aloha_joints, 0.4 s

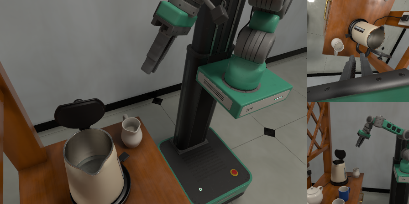R joints 61 -24 76 22 65 73 21, 175 -492 370, -4 -46 -89, 53 -76 37, 15. Torso joints 538. Camera 568 -686 663, -65 34 -68, 44 90 3
[1.065, -0.416, 1.323, 0.386, 1.128, 1.276, 0.365, 0.13, 0.538]

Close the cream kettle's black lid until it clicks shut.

[1.068, -0.389, 1.470, 0.356, 1.005, 0.934, 0.429, 0.00, 0.539]
